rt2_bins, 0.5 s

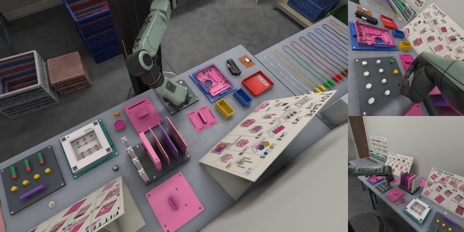R 333 -277 46, 0 0 -100, 95 32 0, 0, tips 22 42 129, 25 66 131, 8 53 78, -13 50 69. Base. Camera 573 -624 770, -26 37 -89, 80 60 1

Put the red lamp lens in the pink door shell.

0 182 160 179 128 128 119 255 128 128 128 128 128 128 128 129 128 128 128 128 128 128 128
